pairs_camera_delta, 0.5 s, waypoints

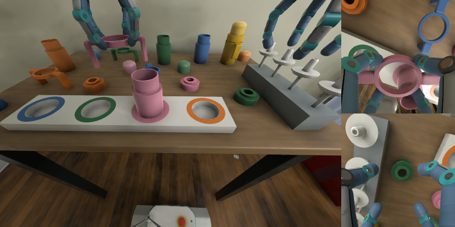R 229 -124 204, 0 71 71, -86 -36 37, 70, tips 0 -42 123, 41 0 123, 0 42 123, -42 0 123. L -110 -151 226, 0 70 71, 36 -67 65, 56, tips 0 34 123, 35 0 123, 0 -35 123, -35 0 123. Base. Camera 1003, 0 -71 -71

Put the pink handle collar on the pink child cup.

R: position x=+67 y=-5 z=+7 rotation rx=-0.2 ry=+6.3 rz=+5.8 grip=+1 thumb thumb_x=+0 thumb_y=+0 thumb_z=+0 index index_x=+1 index_y=+0 index_z=+0 middle middle_x=+0 middle_y=+0 middle_z=+0 ring ring_x=+0 ring_y=+0 ring_z=+0 | L: position x=+61 y=+58 z=-39 rotation rx=-0.4 ry=-8.3 rz=-8.2 grip=-15 thumb thumb_x=+0 thumb_y=-13 thumb_z=-4 index index_x=-19 index_y=+0 index_z=-6 middle middle_x=+0 middle_y=+20 middle_z=-6 ring ring_x=+19 ring_y=+0 ring_z=-6
